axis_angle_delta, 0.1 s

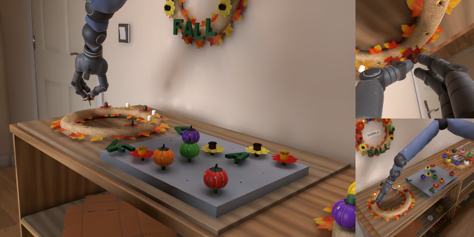R 890 156 122, 37 45 -82, -48 84 24, 2, tips 0 -14 176, 15 13 178, -15 9 177. Camera -162 -802 372, 85 47 -24, 49 -87 3

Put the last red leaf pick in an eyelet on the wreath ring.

position: 0.9 2.4 -0.9; rotation: 0.20 -0.79 0.59 3.6; gripper: 0.0; thumb: 0.0 0.1 0.0; index: 0.0 -0.4 -0.2; middle: 0.0 0.1 0.0
